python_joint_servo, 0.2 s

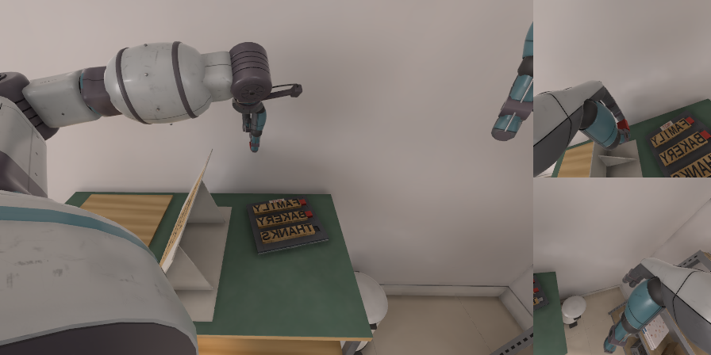R joints 118 20 -63 111 69 -114 81, 597 76 1374, 0 0 -100, 100 0 0, 119, tips 21 -14 152, 30 130 154, 6 130 155. L joints -25 90 51 126 55 -98 90, 538 556 1150, 0 3 -100, -52 -86 -3, 7, tips 22 -40 153, 23 -79 155, 9 -56 78. Torso joints 509. Base. Camera 153 65 1493, 53 60 -60, 75 -66 0
right.servo_j([2.057, 0.347, -1.104, 1.941, 1.210, -1.982, 1.407])
right.gripper.move(0.119)
right.move_thumb(0.021, -0.014, 0.152)
right.move_index(0.030, 0.130, 0.154)
right.move_middle(0.006, 0.130, 0.155)
left.servo_j([-0.443, 1.572, 0.897, 2.194, 0.967, -1.712, 1.566])
left.gripper.move(0.007)
left.move_thumb(0.022, -0.040, 0.153)
left.move_index(0.023, -0.079, 0.155)
left.move_middle(0.009, -0.056, 0.078)
torso.move(0.509)
base.move(0.000, 0.000, 0.000)

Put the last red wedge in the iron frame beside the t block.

right.servo_j([2.058, 0.346, -1.103, 1.941, 1.212, -1.982, 1.408])
left.servo_j([-0.568, 1.716, 0.860, 2.169, 0.962, -1.614, 1.758])
left.gripper.move(0.000)
left.move_thumb(0.023, -0.049, 0.150)
left.move_index(0.024, -0.070, 0.152)
